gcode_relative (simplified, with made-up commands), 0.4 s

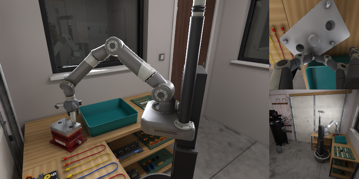R 666 55 152, 0 1 -100, 60 -80 -1, 6, tips 0 -17 158, 30 115 165, 0 12 160, -30 111 168. Base. Camera 9 858 753, 24 -90 -35, -97 -25 0

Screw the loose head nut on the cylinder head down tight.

G91 G1 X-1.2 Y-0.2 Z-0.1 A-0.2 B0.1 C-47.9 S0.0
M100 (index) 0.0 -8.7 5.5
M100 (ring) 0.0 -8.6 5.5
